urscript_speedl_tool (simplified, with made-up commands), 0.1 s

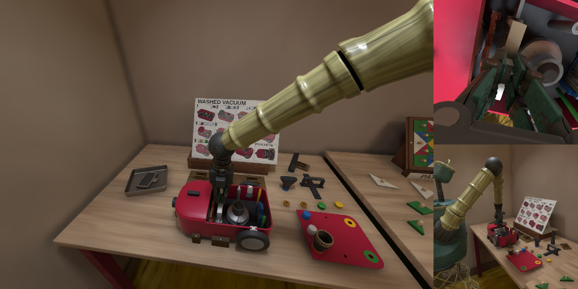R 17 481 406, 0 100 1, 99 0 -12, 11. Base. Camera 629, 0 52 85, 100 0 0

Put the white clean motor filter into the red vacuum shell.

speedl(in_tool([0.003, -0.004, 0.024, 0.00, 0.00, 0.00]), a=5)
rq_move(239)
set_base([0.000, 0.000, 0.00])
